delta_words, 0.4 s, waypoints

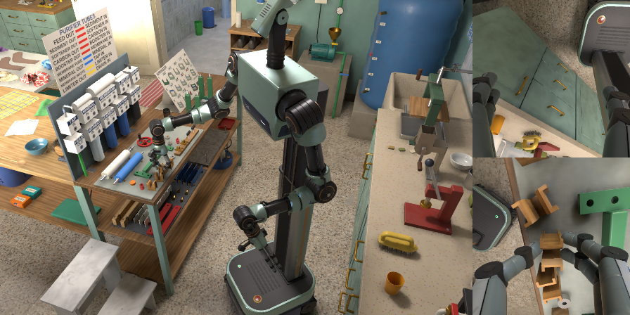R -399 1235 1483, -2 100 -7, -92 1 40, 22, tips 0 -20 145, 12 20 146, -12 18 146. L 114 1216 913, 40 92 0, -37 16 92, 126, tips 0 75 145, 12 -74 147, -12 -74 147. Base. Camera 1293, -1 62 78, 100 1 0

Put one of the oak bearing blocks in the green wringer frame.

R left 77 up 120 near 12 tipaway 1 cw 23 tipleft 1 close 14t500508497i500493498m500494498 L right 0 B500500500
